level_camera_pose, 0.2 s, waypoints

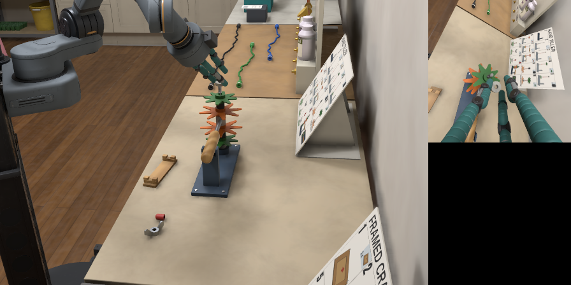R -5 521 1403, 45 73 52, 48 -69 55, 32. Base. Camera 792, -2 46 89, 100 4 0
R499630601545573552548431555032 B500500500

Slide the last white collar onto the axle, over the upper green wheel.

R498632609544572553547431555030
